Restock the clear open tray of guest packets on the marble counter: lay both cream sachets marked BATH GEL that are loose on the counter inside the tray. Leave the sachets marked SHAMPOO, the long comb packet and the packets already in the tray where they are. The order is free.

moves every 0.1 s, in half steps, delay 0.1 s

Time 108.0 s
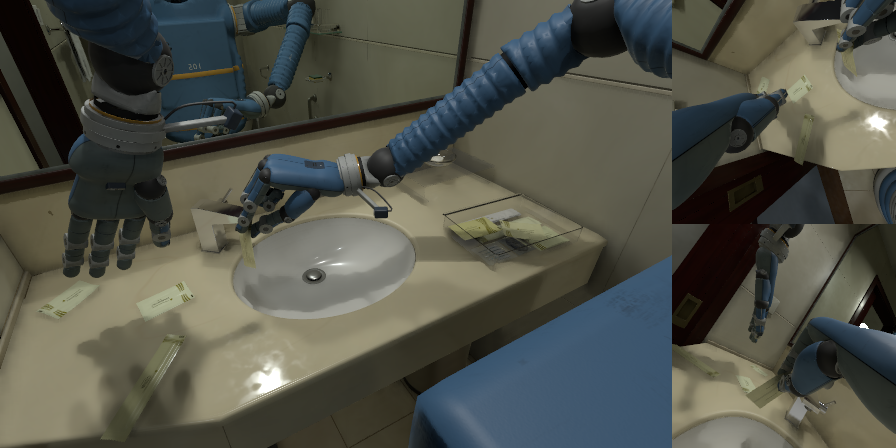C533 R453600412430571493429430493000t520561699i530587701m511572601r481569590e601508400 L427587349506584446572459444045t592335618i547272654m508255663r470269655e463436288

R614480528495544494500t507517495i502486495
R614482525495542494500t507518495i502485495
R611484524495542494500t507520494i502483494
R611484524495544491500t508521494i503481494
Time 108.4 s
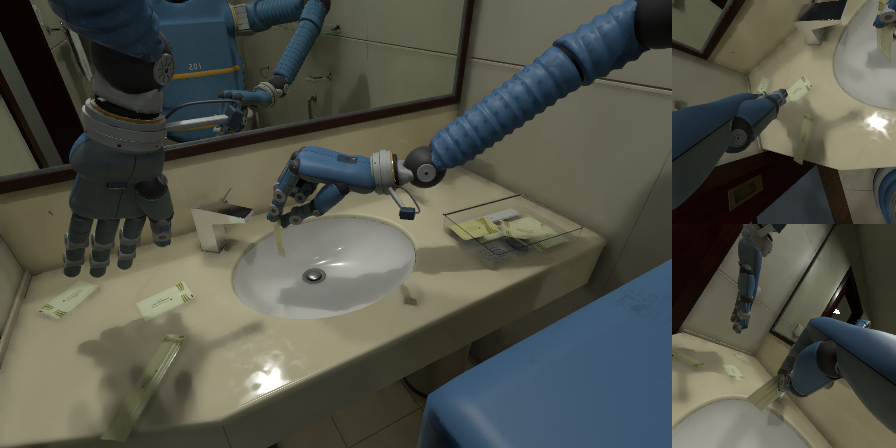C533 R470598418432573508428432512000t520561699i531587701m511572601r481569590e623506402 L428586349506584446572459444045t592335618i547272654m508255663r470269655e462436288

R615484529495548491500t508522493i503480493
R617484532496550488500
R621484537496550488500t508523493
R622484539496550488500
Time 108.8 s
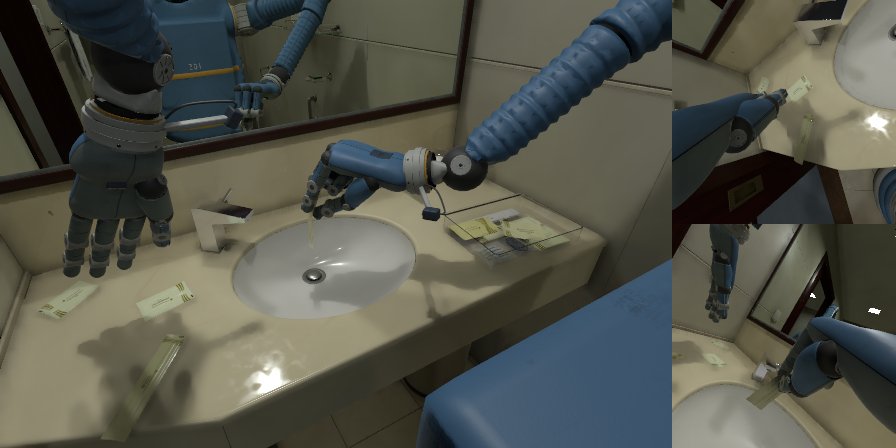C533 R488596423438576522432435533000t519561699i530585701m511572601r481569590e633496400 L427586349506584446572459444045t592335618i547272654m508255663r470269655e462436289

R621484540497552487500 L500498497
R621484540497552487500
R619482541497552487500e503436475
R619482541497552487500e504442476
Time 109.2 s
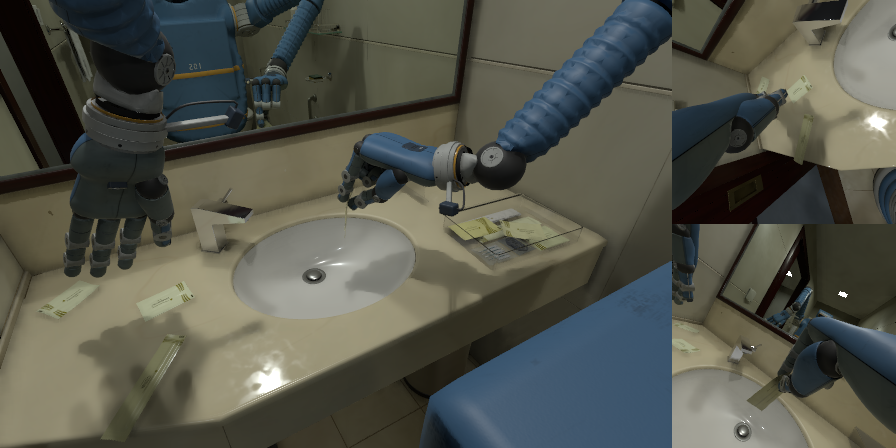C533 R507594429450579535440439552000t519561699i530585701m511572601r481569590e637485396 L428587349506584446572459444045t592335618i547272654m508255663r470269655e462437289

R619480541497554487500e503448478
R619482541497554487500
R620484543496554488500
R623486543497554490500
